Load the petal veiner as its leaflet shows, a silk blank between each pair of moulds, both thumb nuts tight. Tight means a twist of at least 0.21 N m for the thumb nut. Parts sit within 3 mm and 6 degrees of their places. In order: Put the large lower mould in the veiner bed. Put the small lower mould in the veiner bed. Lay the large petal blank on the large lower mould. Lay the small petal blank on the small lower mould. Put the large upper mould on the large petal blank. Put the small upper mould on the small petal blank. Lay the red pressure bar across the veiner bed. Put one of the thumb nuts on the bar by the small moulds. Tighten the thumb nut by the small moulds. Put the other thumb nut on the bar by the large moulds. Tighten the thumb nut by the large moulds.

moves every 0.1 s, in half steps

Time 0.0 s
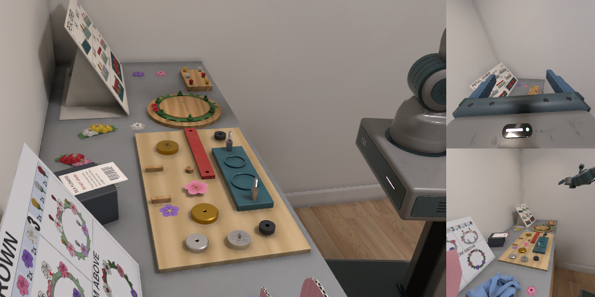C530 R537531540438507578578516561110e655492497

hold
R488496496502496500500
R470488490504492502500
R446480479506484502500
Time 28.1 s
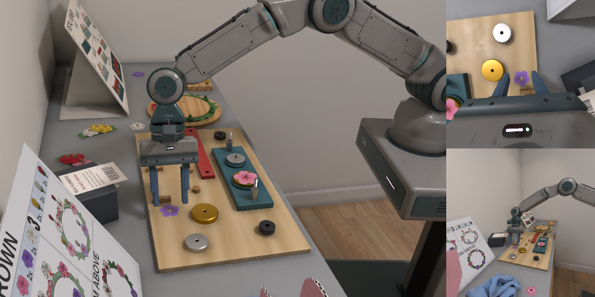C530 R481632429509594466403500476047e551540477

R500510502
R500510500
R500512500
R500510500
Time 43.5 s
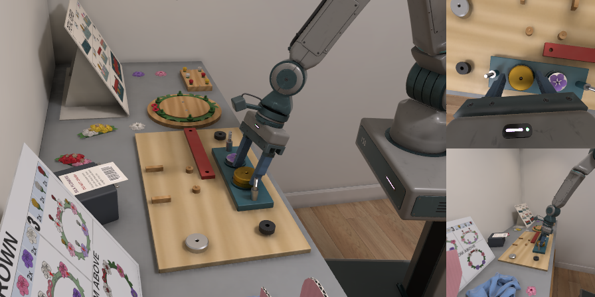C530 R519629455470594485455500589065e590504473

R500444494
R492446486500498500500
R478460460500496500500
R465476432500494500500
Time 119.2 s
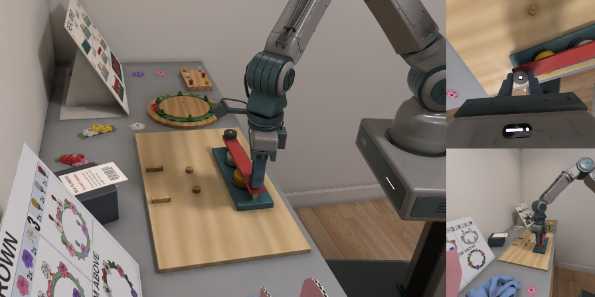C530 R524623440500600500512500599031e569514497

R500500502500620500500
R500500502500620500500
R500500502500620500500
R502500502500618500500
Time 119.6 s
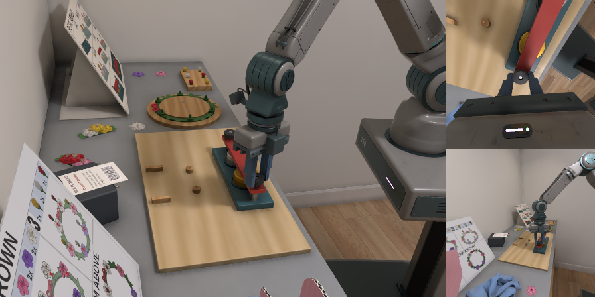C530 R524623440500600500582500558031e573511490

R502500504500618500500
R502500504502620500500
R502498504502620500500
R502498504502620500500
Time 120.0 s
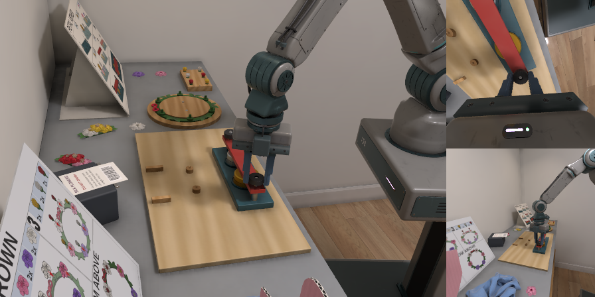C530 R524624440500600499598500478031e577509483

R504498504500618500500
R504498504500620500500
R504498504502620500500
R504498504502620498500
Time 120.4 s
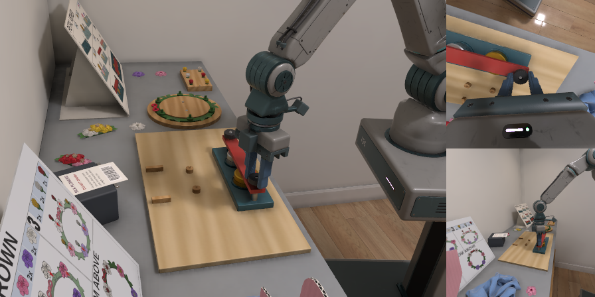C530 R524624440499600499558500418031e581508477

R504498504500618498500
R504498504500618498500
R504498502500618498500
R504498502500620498500
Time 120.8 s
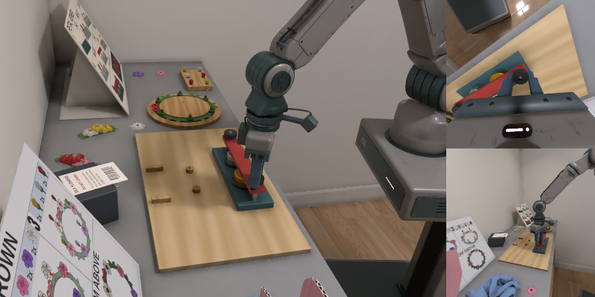C530 R524624440500600500468500405031e584508471

R504498502500620500500
R504498502500620500500
R504498502500618500500
R504498500500618500500
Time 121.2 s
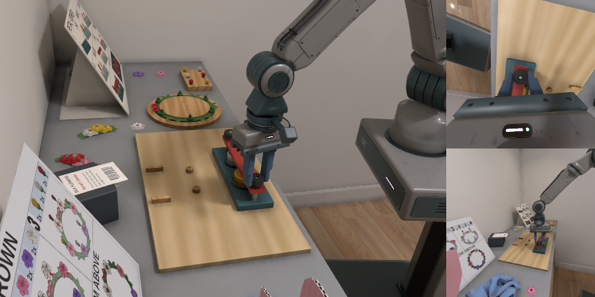C530 R524624441500600500413500451031e588509464

R502498500500620500500
R502496500500620500500
R502496500500618500500
R502496500500618500500
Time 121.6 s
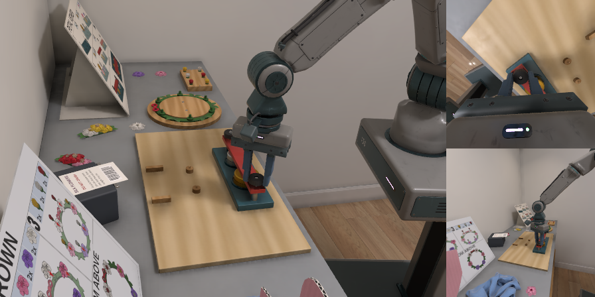C530 R524624441500600500405500532031e591510458

R500496500500620500500
R500496500500620500500
R500496502500594500500
R500496502500548500500
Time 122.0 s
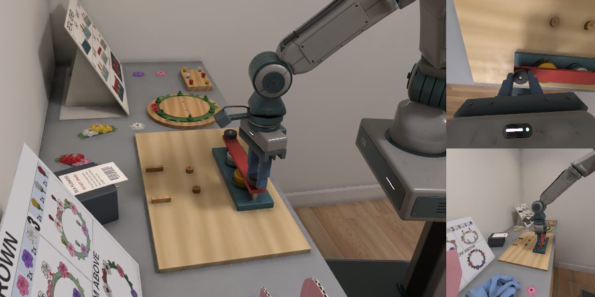C530 R525624440500600500465500594031e594513451

R500496502500514500500
hold
hold
R500496502500500500511
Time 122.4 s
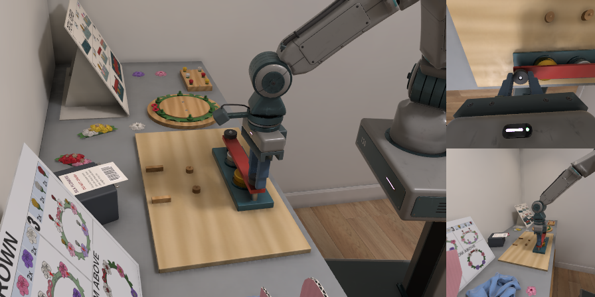C530 R525624440501600500471500596031e594513450

hold
hold
hold
R500500498500492500500
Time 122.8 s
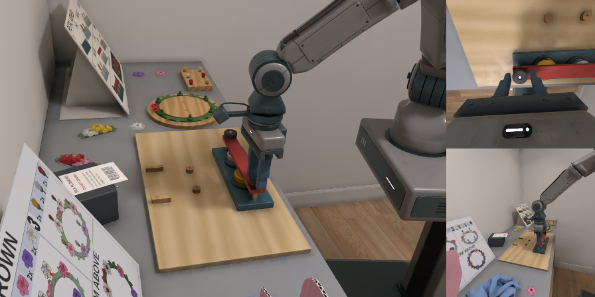C530 R524623441500600500471500596042e594513450

R500500500500454500500
R500500500500410500500
R500500502500386500500
R500500500500382500500
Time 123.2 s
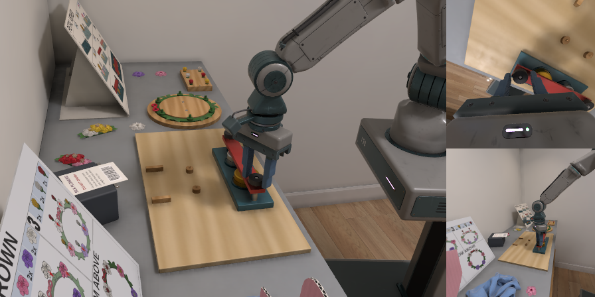C530 R524623441500600500421500561042e592511455

R500500500500382500500
R500500500500380500500
R500500502500380500500
R500500500500382498500
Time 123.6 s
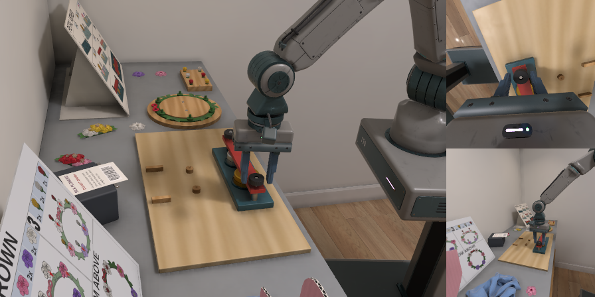C530 R524623441500600500402500482042e589509462

R500500500500382498500
R500500500500382500500
R502498500498380500500
R502498500500380500500
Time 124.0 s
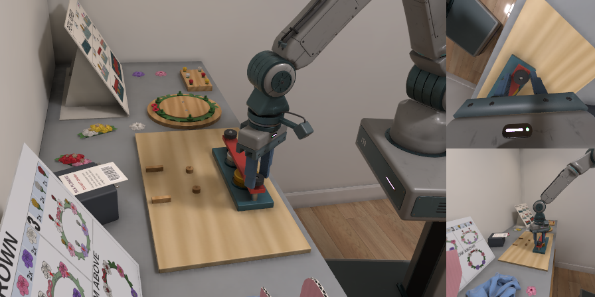C530 R525623440500600500448500415042e586508468

R500500502500382498500
R500500500500382498500
R500500500500382500500
R500500500500382500500
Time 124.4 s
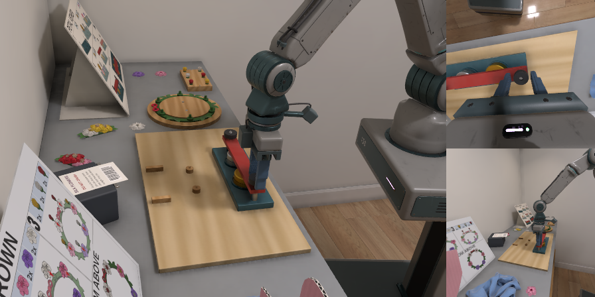C530 R524623441500600500518500402042e582508475

R500500500500382500500
R500500500500380500500
R500500500500380500500
R500500500500382500500
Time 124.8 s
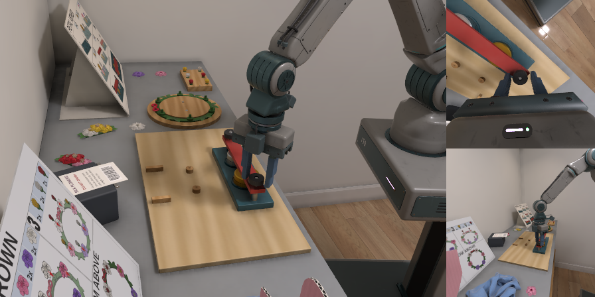C530 R525623440500600500585500448042e579508481

R500500500500382498500
R500500500500382498500
R500500500500380500500
R500500500500380500500
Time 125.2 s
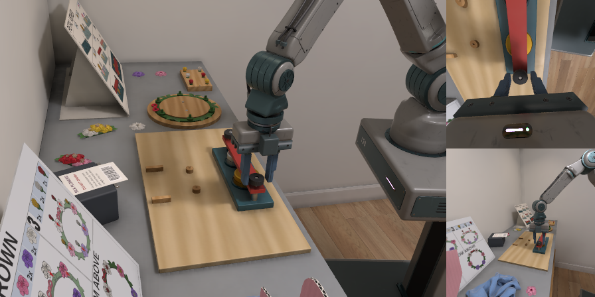C530 R524623440500600500592500538042e575510487

R502500500500382500500
R500502502500382500500
R500500502500382500500
R500500500500380500500
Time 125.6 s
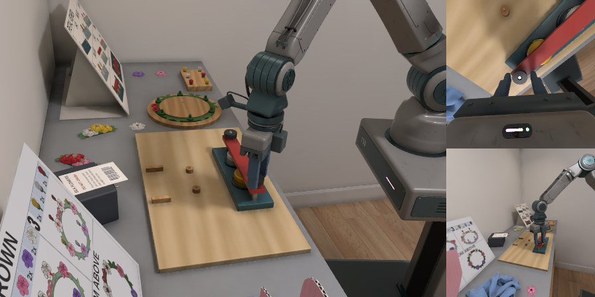C530 R525623441500600500534500594042e571512494

R500500500498380500500
R500500500498382498500e480518532
R500500500500382498500
R500500498500388500480
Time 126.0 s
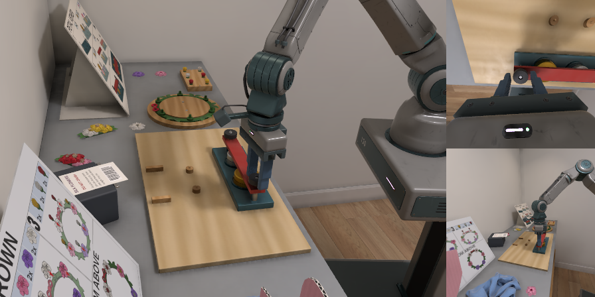C530 R524623440500600500453500588042e567516501

R500502500500428500500
R500502502500478500500
R500502500500542500500
R500502500500590500500
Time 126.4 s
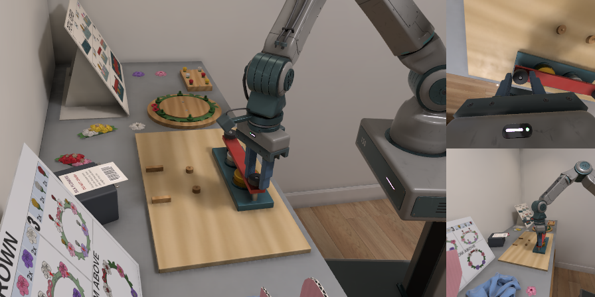C530 R524624441500600500452500587030e565518502

R500500500500614502500
R500500500500618500500
R500498500500620500500
R500498502500620500500
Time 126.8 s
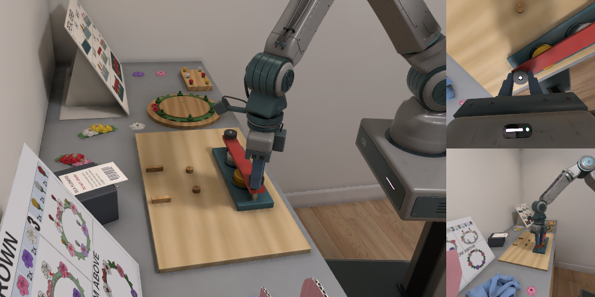C530 R524624440500600499532500595030e570513495

R500498502502620500500
R500498502502618500500
R500498504502618500500
R500498504502620500500
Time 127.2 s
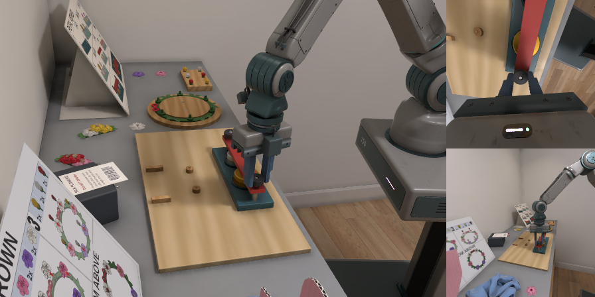C530 R524624440500600499592500540030e574510488

R502498504502620500500
R502498504502620500500
R502498504502618500500
R502498504502618500500
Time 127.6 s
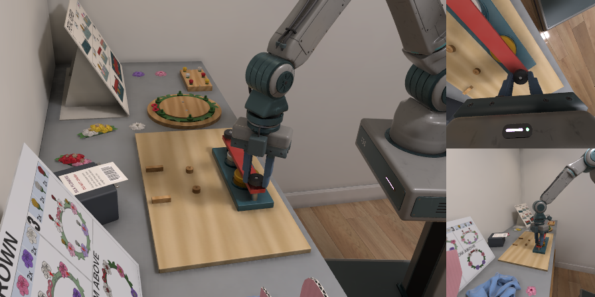C530 R524624440500600499595500468030e578509482

R504498504502620500500
R504498504502620500500
R504498504502618498500
R504498504500618498500
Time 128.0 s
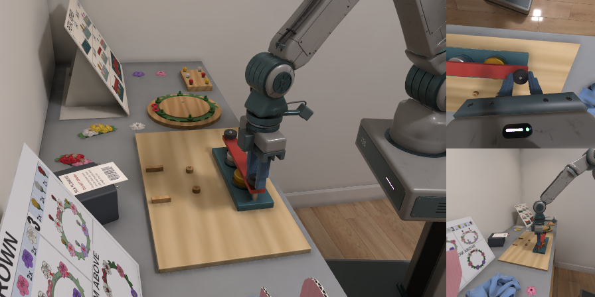C530 R524624440500600500530500405030e582508475

R504498504500620500500
R504496504500620498500
R504496502500618498500
R504496502500618500500
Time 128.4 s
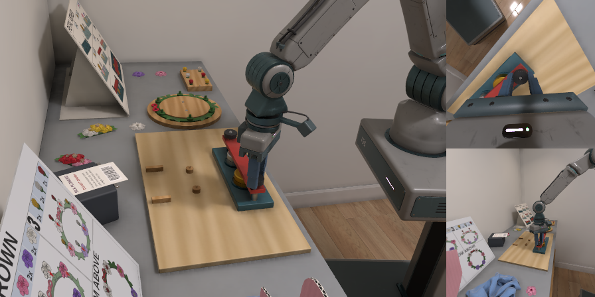C530 R524624441500600500449500414030e585508469

R504496502500618500500
R504496502500620500500
R504496500500620500500
R504496500500620500500
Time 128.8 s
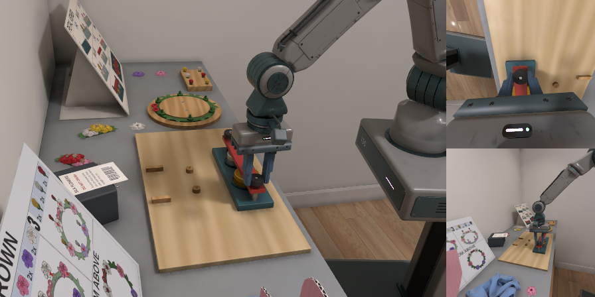C530 R524624441500600500402500481030e588509463

R502496500500618500500
R502496500500618500500
R502496500500618500500
R500496500500620500500
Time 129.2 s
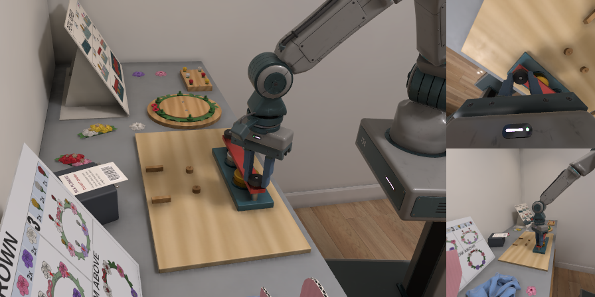C530 R524624441500600500420500559030e592511456

R500496500500620500500
R500496500500612500500
R500494500500572500500e516512470
hold
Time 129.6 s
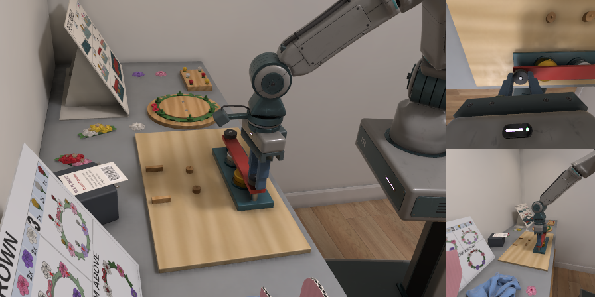C530 R525624440501600500470500596030e595514449

R500494502500504502500
hold
hold
R500494502500500500500
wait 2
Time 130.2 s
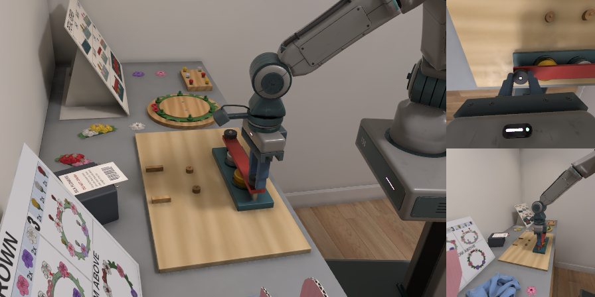C530 R525624440500600500471500596030e595514448

R500494502500500500512
hold
hold
R500502498
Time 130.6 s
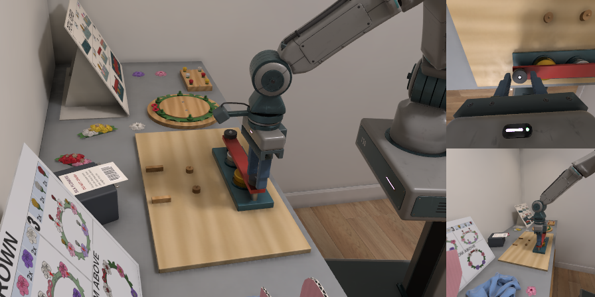C530 R524623441500600500471500596042e595514448

R500502500500476500500
R500502500500430500500
R500500502500396500500
R500500500500382500500
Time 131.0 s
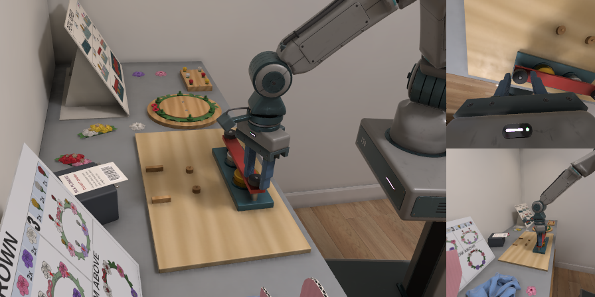C530 R524624441500600500443500582042e594512452

R500500500500380500500
R502500500500380500500
R500498500500382500500
R500498500500382500500
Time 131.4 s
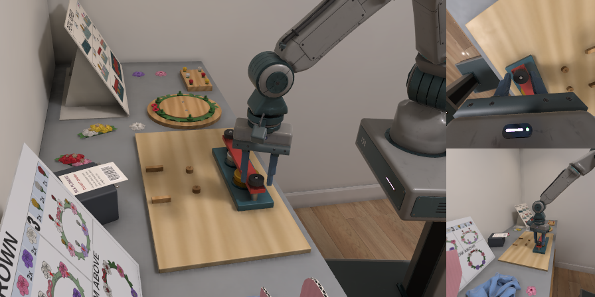C530 R524624441500600500400500503042e590510459

R500500500500382498500
R500500500500382498500
R500500500500380500500
R500500500500380500500
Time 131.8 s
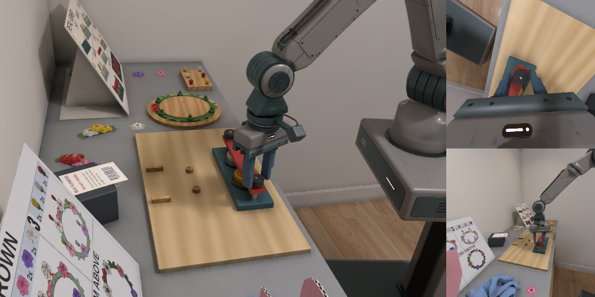C530 R524624440500600500431500428042e587508466

R502500502500382500500
R500500502500382498500
R500500500500382500500
R500500500500382500500
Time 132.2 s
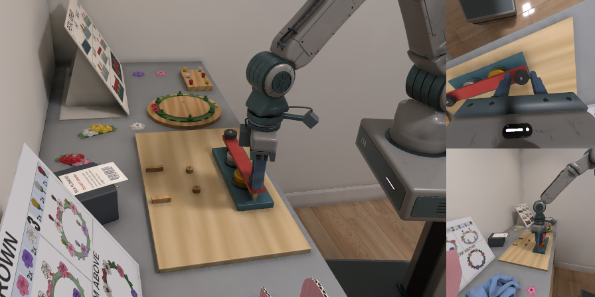C530 R524624441500600500507500400042e583508472

R500500500500380500500
R500500500500380498500
R500500500500382498500
R500500500500382500500
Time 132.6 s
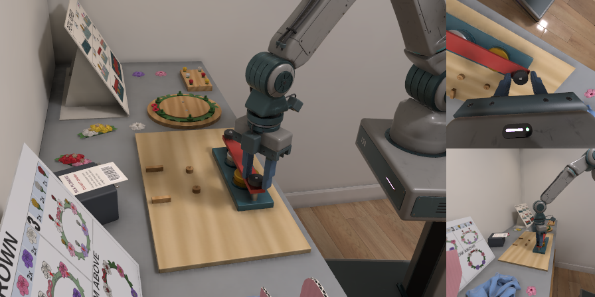C530 R524624441500600500579500439042e580508479

R500500500500382500500
R500500500500380500500
R500500500500380500500
R502500500500382500500
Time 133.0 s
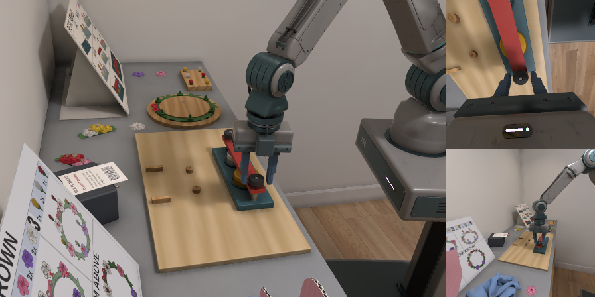C530 R524624441500600500598500518042e576509485

R502500500500382500500
R500500500500382500500
R500500500500382498500
R500500500500382498500
